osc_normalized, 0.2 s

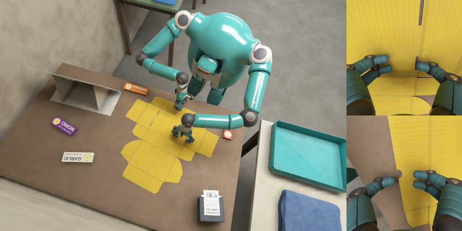R 328 -33 24, 13 16 -98, 99 5 14, 33, tips 0 -26 130, 12 25 131, -12 25 131. L 503 88 3, 4 -1 -100, -5 100 -2, 48, tips 0 31 130, 12 -37 130, -12 -31 131. Base. Camera 948 247 1146, -42 -22 -88, -56 83 5

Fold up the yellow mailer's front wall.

[0.001, 0.018, 0.000, 0.000, 0.000, -0.013, 0.47, 0.000, 0.000, 0.000, 0.000, 0.000, 0.000, 0.000, 0.000, 0.000, -0.001, -0.002, -0.002, -0.008, 0.000, -0.012, 0.52, 0.000, -0.020, -0.007, 0.000, 0.016, -0.008, 0.000, 0.024, -0.008, 0.000, 0.000, 0.000]
